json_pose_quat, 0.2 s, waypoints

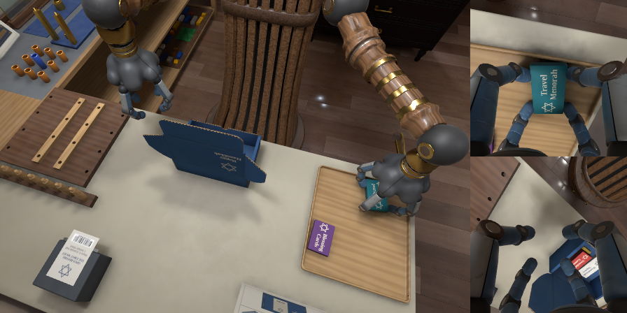R 480 -213 970, 0 -1 -100, 7 100 -1, 67, tips 0 -43 178, 44 0 179, 0 43 179, -43 0 179. L 503 486 824, 0 1 -100, -82 57 1, 77, tips 0 49 178, 47 -2 178, 2 -47 178, -47 2 178. Base. Camera 879 185 1555, -45 -16 -88, -31 95 -2
{"right": {"position": [0.480, -0.213, 0.970], "rotation": [0.001, 0.037, 0.999, -0.003], "gripper": 0.067, "thumb": [0.000, -0.043, 0.178], "index": [0.044, 0.000, 0.179], "middle": [0.000, 0.043, 0.179], "ring": [-0.043, 0.000, 0.179]}, "left": {"position": [0.503, 0.486, 0.824], "rotation": [0.003, -0.461, 0.887, 0.005], "gripper": 0.077, "thumb": [0.000, 0.049, 0.178], "index": [0.047, -0.002, 0.178], "middle": [0.002, -0.047, 0.178], "ring": [-0.047, 0.002, 0.178]}, "base": [0.000, 0.000, 0.000]}

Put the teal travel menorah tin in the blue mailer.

{"right": {"rotation": [0.001, 0.037, 0.999, -0.002], "gripper": 0.068, "thumb": [0.000, -0.044, 0.178], "index": [0.043, 0.000, 0.179], "middle": [0.000, 0.044, 0.179]}, "left": {"position": [0.503, 0.486, 0.828], "rotation": [0.002, -0.461, 0.887, 0.004], "gripper": 0.062, "thumb": [0.000, 0.041, 0.176], "index": [0.037, 0.007, 0.175], "middle": [-0.005, -0.037, 0.175], "ring": [-0.037, -0.006, 0.175]}}
